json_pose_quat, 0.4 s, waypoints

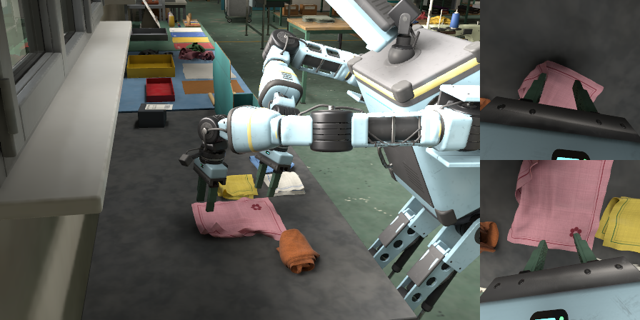R 491 23 83, 25 10 -96, 36 -93 0, 52. L 668 75 80, 14 4 -99, 29 -96 0, 53. Base. Camera 792 1245 710, -17 -90 -40, -98 18 2
{"right": {"position": [0.491, 0.023, 0.083], "rotation": [0.025, -0.974, -0.181, -0.134], "gripper": 0.052}, "left": {"position": [0.668, 0.075, 0.080], "rotation": [0.009, -0.986, -0.148, -0.074], "gripper": 0.053}, "base": [0.000, 0.000, 0.000]}

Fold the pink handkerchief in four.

{"right": {"position": [0.464, 0.062, 0.048], "rotation": [0.001, -0.992, -0.002, -0.127]}, "left": {"position": [0.684, 0.052, 0.047], "rotation": [0.002, -0.988, 0.006, -0.155]}}
